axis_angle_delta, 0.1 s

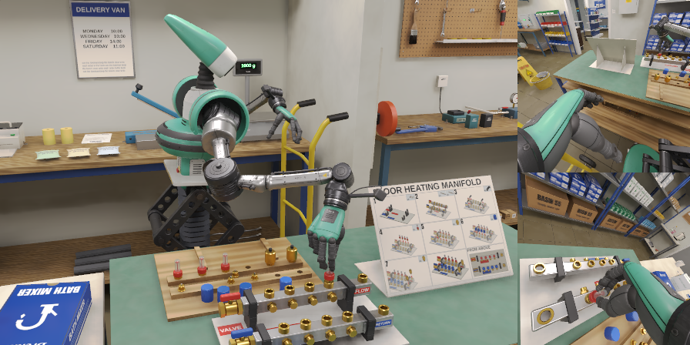R 174 -767 146, 0 0 -100, -72 -70 0, 6, tips 14 35 124, 24 56 125, 6 57 125, -10 42 56, -22 41 51. L 336 22 263, -39 -38 -84, -66 75 -3, 96, tips 15 12 123, 21 -106 124, 4 -106 125, -13 -107 122, -28 -104 102. Base. Camera -313 -1709 724, 29 90 -31, 95 -30 1

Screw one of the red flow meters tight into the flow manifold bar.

right position: -0.1 0.0 0.1; rotation: 0.02 0.00 -1.00 10.8; gripper: 0.0; thumb: 0.4 0.9 -0.3; index: -0.2 -0.6 -0.2; middle: 0.0 -0.4 -0.2; ring: -0.1 0.1 -0.1; little: 0.1 -0.1 0.0
left position: 0.0 0.0 0.0
